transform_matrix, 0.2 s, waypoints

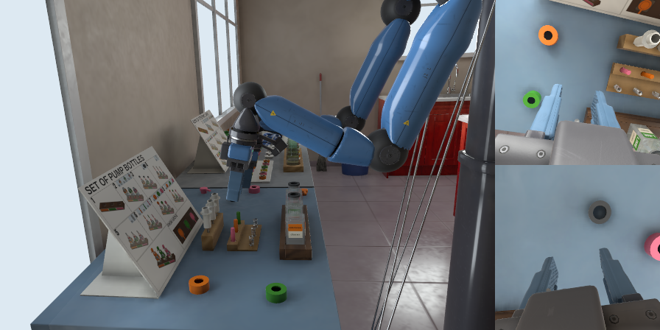R 581 -246 89, 20 2 -98, 7 -100 -1, 56. L 553 216 210, 21 0 -98, 0 -100 0, 40. Base. Camera 416 1052 499, 12 -96 -26, -99 -11 -5
right matrix: 0.978 0.065 0.197 0.581 0.063 -0.998 0.020 -0.246 0.198 -0.007 -0.980 0.089; gripper: 0.056
left matrix: 0.978 0.001 0.210 0.553 0.002 -1.000 -0.002 0.216 0.210 0.003 -0.978 0.210; gripper: 0.040
base: 0.000 0.000 0.000

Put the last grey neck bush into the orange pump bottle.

right matrix: 0.978 0.022 0.205 0.618 0.022 -1.000 0.002 -0.275 0.205 0.002 -0.979 0.071
left matrix: 0.978 0.001 0.209 0.553 0.002 -1.000 -0.002 0.216 0.209 0.003 -0.978 0.210
